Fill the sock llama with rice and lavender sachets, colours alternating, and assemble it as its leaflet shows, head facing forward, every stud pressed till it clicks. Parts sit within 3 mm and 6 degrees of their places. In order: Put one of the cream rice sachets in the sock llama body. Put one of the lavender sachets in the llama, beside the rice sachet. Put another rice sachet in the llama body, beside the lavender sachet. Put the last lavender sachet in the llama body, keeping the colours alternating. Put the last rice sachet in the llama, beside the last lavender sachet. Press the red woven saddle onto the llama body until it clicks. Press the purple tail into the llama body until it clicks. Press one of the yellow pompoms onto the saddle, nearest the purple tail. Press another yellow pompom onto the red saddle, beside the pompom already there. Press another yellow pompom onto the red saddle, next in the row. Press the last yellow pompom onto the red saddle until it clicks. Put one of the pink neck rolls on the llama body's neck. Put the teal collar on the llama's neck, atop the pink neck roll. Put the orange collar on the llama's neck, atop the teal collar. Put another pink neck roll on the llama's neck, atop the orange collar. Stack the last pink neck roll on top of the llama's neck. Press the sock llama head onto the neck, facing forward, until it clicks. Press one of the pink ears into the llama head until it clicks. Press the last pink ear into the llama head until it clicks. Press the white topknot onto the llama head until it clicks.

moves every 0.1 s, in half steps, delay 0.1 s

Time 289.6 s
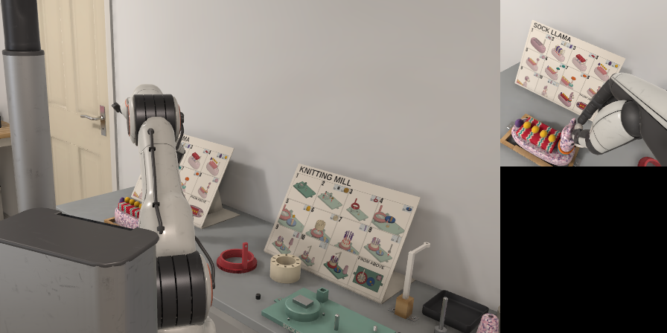C517 R430630646475594521563500578002t522549677i522583679m509562598r486558587l470557579e456560505

R499504493
R501508494
R502508496
R500508497
R500506497
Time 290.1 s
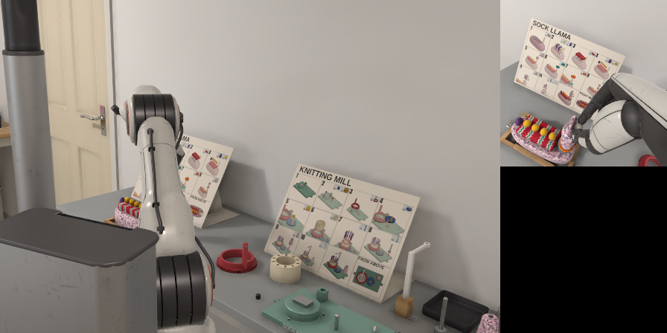C517 R429633645475595521564500577002t522549677i522583679m509562598r486558587l470557579e456560505

R500504497
hold
hold
hold
R499500496t501507498i501492497r500500499
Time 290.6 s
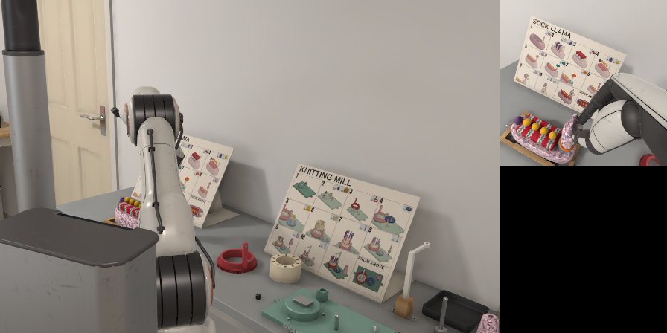C517 R429634645475595521564500577002t522549677i522583679m509562598r486558587l470557579e456560505

R498502494t501510497i502490496m500501496r500501497l500501497
R498504494i502490497m500500496r500501496
R499506498t501511497i502489497m500500496r499501496l500501497
R497512500t501512497i502488497m500500496r499501496l500501497
R496518501t501514496i502486495m500501496l500501497
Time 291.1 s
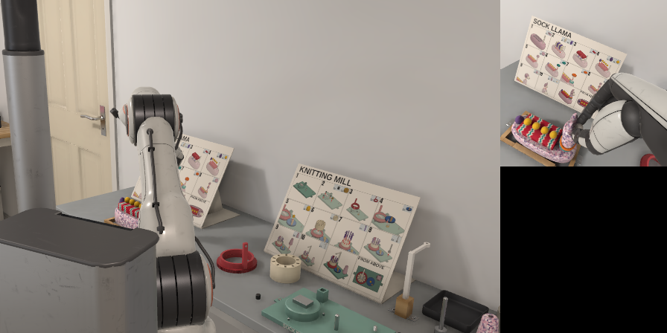C517 R429635645475594521564499577001t522550677i523582678m509563593r486559582l469558575e456560505

R496520501t501516495i502484494r500501497
R497522500t502518495i503482494m500501498r500502498
Rt502521493i503481493
R498518497t502523492i504479492
R499512496
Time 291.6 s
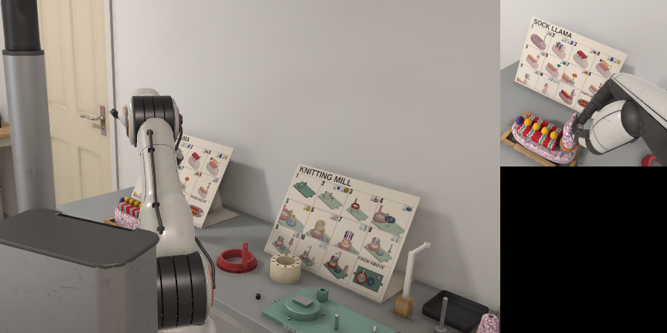C517 R428635645475594522564499577001t522550677i523582678m510564589r486561580l469559573e455560505

R502502493
R503494495
R503488495
R503488495t501519494i502481494
R502488496t501517495i502484495l500500499
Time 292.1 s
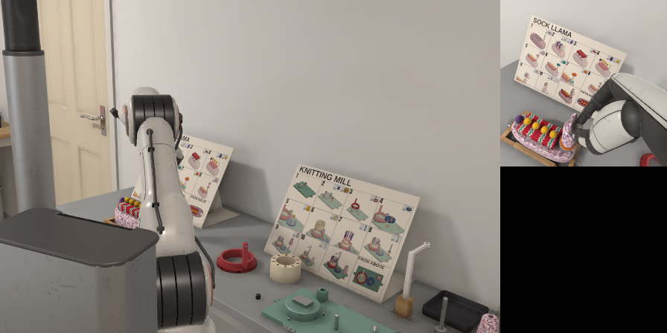C517 R429634645475595521564500577001t522550677i523582678m510564589r486561580l469559573e456560505

Rt501519494i502482493
Rt501521493i503479492
Rt501520494i502481493
R503496495501502502500t501515495i502486495
R505498493504504502500t501512496i502489496
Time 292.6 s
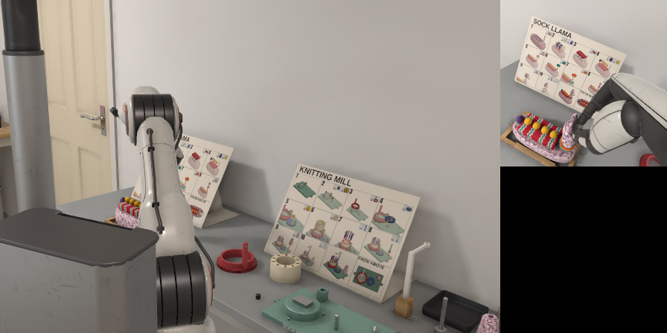C517 R429634645475594521564500577001t522550677i522582678m510564589r486561579l468559572e456559504

R505500493504504502500t501510497i502491497
R502502493504504502500t500508498i501492498
R502502496503504500500t500507498i501493498l501500501
R502500496t500505499i500495499m500499502r500499502l501499502
Rm500499504r500498504l501499504
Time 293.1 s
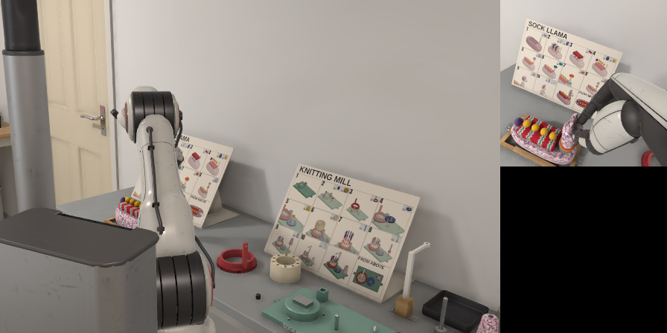C517 R429635644475593525567498574002t522549677i523583679m510564590r486561580l469559573e456558503

Rm499499505r500498504l501499504
Rm499499504r500499503l501499503
hold
Rm500500502r500499502l501499501
R499498496500502497500
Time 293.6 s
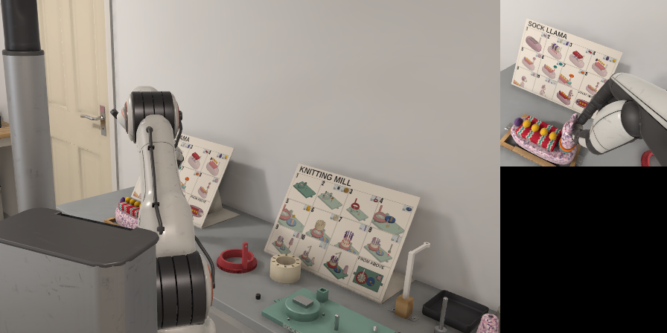C517 R429635644475593525567498574002t522549677i522583679m509562595r486559585l469557577e456558503

R498496497499506496500m500500502l501500501
R496496498499506496500r500500501
R498496497499506496500t501505499l500500501
R499496496499504496500m500500501
hold
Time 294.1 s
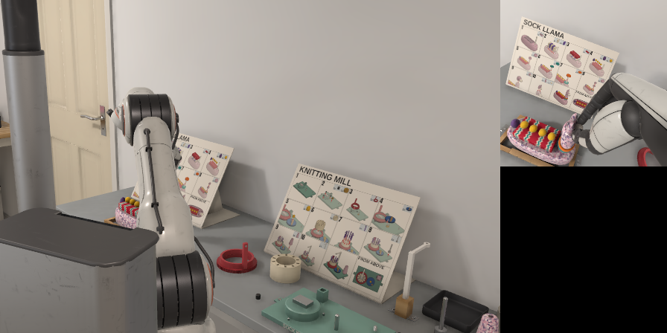C517 R429634644480595525570496571002t521549677i522583679m509562597r486558586l469557578e454560504

R500498497
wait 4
R500500497
hold
hold
Rt501503499i501496499
Rt500501500i500499500
Rt500499500i500501500
Rt500499500
Rt500498500i500502500
R500498497t500497500i499503500
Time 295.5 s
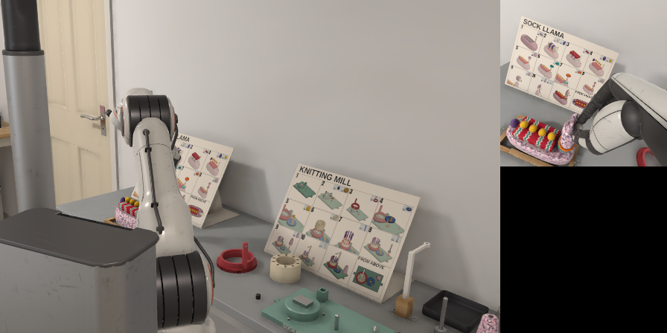C517 R428635644480595525570496571004t521548677i522584679m509562598r486558586l469557578e453560504

Rt500494500i499506500m500500501r500500501l500500501
Rt500491499i498511499m500500503r500500503l500500502
Rt500492499i499510499m500500503r500498504l501498504
Rm500500503r500498504
Ri500502500m500500503r500500503l501500502
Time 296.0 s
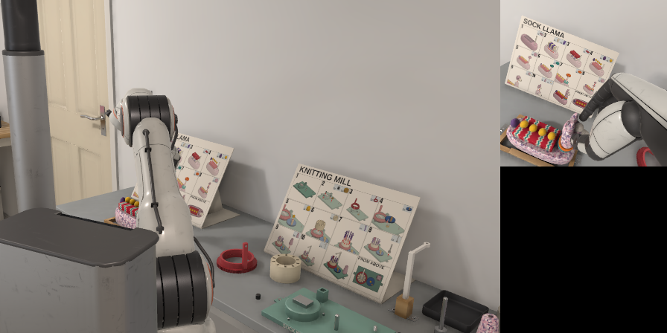C517 R428635644480595525570496571019t521538677i521595678m509562601r486557590l469555581e453560504

Rm500500503r500500503l501500502
Rm499500503
Rl500500502
hold
Ri500499500m500500501
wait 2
R501478494t501494500i500505500
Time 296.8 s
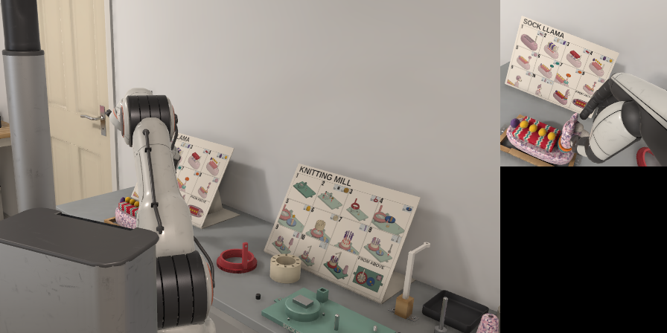C517 R428635644480595525570496571020t521537676i522596678m509562605r486557593l470555585e453560504

R503458488t501488500i500511500
R507446467498504497500t500485500i499515500
R511448443494508492500
R510446436498504497500t500494500i500505500
R512448437501496502500
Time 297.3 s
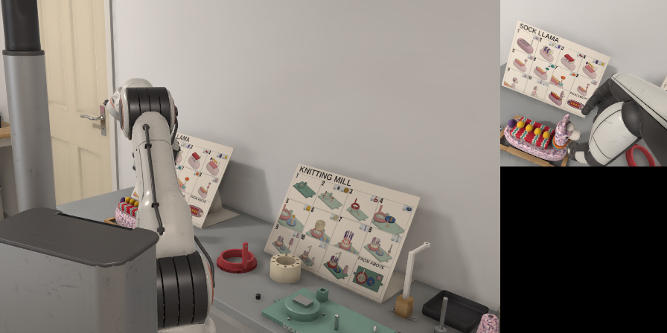C517 R430625638483596524572495569042t521523676i521611678m509562605r486557593l470555585e454554499

R512458450502494503500
R507470467501496504500
R505486483500498503500
R503494495
hold
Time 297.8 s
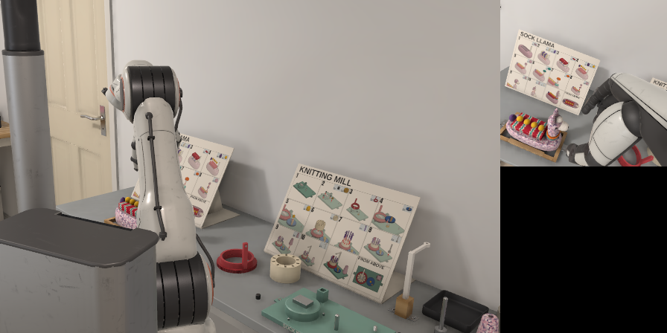C517 R432616627480594526570496571045t521521676i522612678m509562605r486557593l470555585e458544487

hold
hold
hold
hold
hold
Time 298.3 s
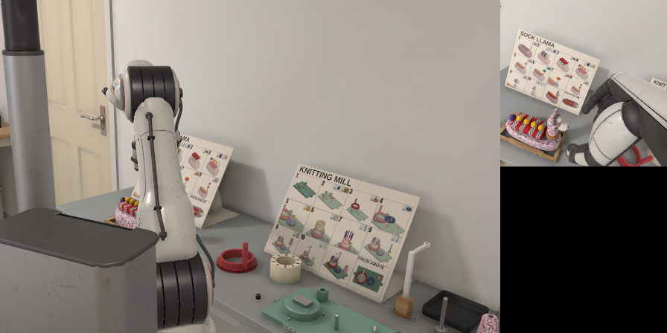C517 R431616627480595525570496571045t521521676i522612678m509562605r486557593l470555585e458544487

hold
hold
hold
hold
hold
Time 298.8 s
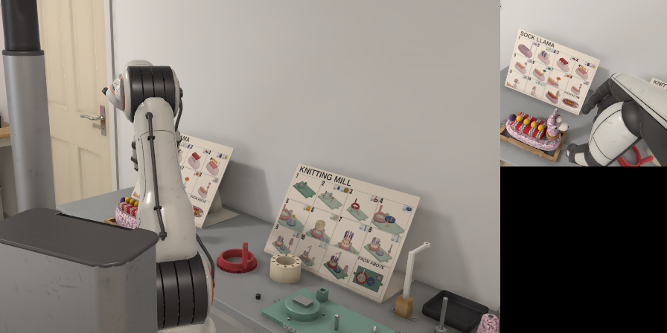C517 R431616627480595525570496571045t521521676i522612678m509562605r486557593l470555585e458544487

done
